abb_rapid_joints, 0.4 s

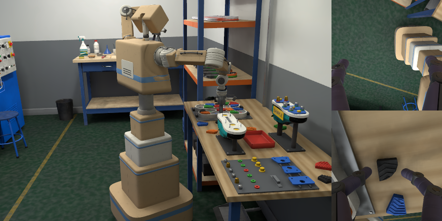R joints 109 72 -129 118 -68 -5 -100, 285 -435 34, 0 1 -100, -61 -79 0, 49, tips 0 -34 146, 0 32 146. L joints -4 146 30 108 -82 58 -138, 286 372 385, 0 0 -100, 0 -100 0, 126, tips 0 75 146, 0 -74 147. Torso joints 488. Base. Camera -857 -1842 649, 46 84 -30, 87 -49 -2
T_ROB_R: MoveAbsJ [109.0,71.6,-128.9,117.5,-67.7,-4.9,-99.6], vmax, fine, tool0;
T_ROB_R: g_MoveTo 49.3;
T_ROB_R: Set_thumb [0.0,-33.5,146.0];
T_ROB_R: Set_index [0.0,32.4,146.4];
T_ROB_L: MoveAbsJ [-3.7,146.3,30.2,108.5,-82.1,58.2,-138.2], vmax, fine, tool0;
T_ROB_L: g_MoveTo 126.1;
T_ROB_L: Set_thumb [0.0,74.5,146.0];
T_ROB_L: Set_index [0.0,-74.0,146.5];
Set_torso [487.7];
Set_base [0.0,0.0,0.0];

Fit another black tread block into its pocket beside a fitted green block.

T_ROB_R: MoveAbsJ [102.5,72.1,-123.9,116.8,-67.3,-7.4,-98.9], vmax, fine, tool0;
T_ROB_R: g_MoveTo 39.0;
T_ROB_R: Set_thumb [0.0,-28.5,146.0];
T_ROB_R: Set_index [0.0,27.4,146.4];
T_ROB_L: MoveAbsJ [-3.8,146.1,30.3,108.7,-82.0,58.0,-137.9], vmax, fine, tool0;
Set_torso [489.0];
